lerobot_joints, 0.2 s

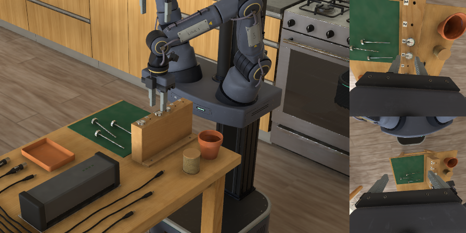R joints -58 7 -12 84 -13 103 45, 301 -69 1221, 0 0 -100, 0 100 0, 110. L joints -13 30 7 90 -24 69 30, 481 123 996, 0 0 -100, -2 100 0, 38. Torso joints 494. Camera 1716 1326 1928, -64 -59 -49, -68 73 2
{"right_j1.pos": -58.2, "right_j2.pos": 7.4, "right_j3.pos": -12.2, "right_j4.pos": 83.7, "right_j5.pos": -12.6, "right_j6.pos": 103.4, "right_j7.pos": 44.5, "right_grip.pos": 100, "left_j1.pos": -13.1, "left_j2.pos": 30.2, "left_j3.pos": 6.5, "left_j4.pos": 89.7, "left_j5.pos": -24.0, "left_j6.pos": 68.9, "left_j7.pos": 30.5, "left_grip.pos": 35, "t1.pos": 493.8}

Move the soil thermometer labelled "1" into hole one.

{"right_j1.pos": -58.2, "right_j2.pos": 7.4, "right_j3.pos": -12.2, "right_j4.pos": 83.7, "right_j5.pos": -12.6, "right_j6.pos": 103.4, "right_j7.pos": 44.5, "right_grip.pos": 100, "left_j1.pos": -12.6, "left_j2.pos": 30.8, "left_j3.pos": 6.2, "left_j4.pos": 91.0, "left_j5.pos": -24.3, "left_j6.pos": 67.0, "left_j7.pos": 30.6, "left_grip.pos": 29, "t1.pos": 493.8}
